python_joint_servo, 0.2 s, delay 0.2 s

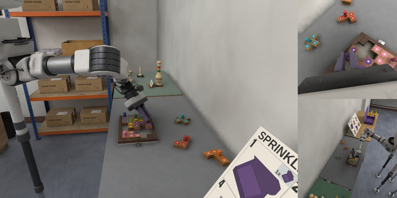R joints 31 99 -114 119 -125 93 134, 726 66 65, 49 -44 -75, -66 -75 1, 15. Torso joints 644. Base. Camera 593 -802 507, 15 92 -36, 99 -16 -1
arm.servo_j([0.549, 1.727, -1.982, 2.080, -2.177, 1.627, 2.342])
arm.gripper.move(0.015)
torso.move(0.644)
base.move(0.000, 0.000, 0.000)

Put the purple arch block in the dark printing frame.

arm.servo_j([0.542, 1.710, -2.003, 2.071, -2.198, 1.620, 2.351])
arm.gripper.move(0.000)
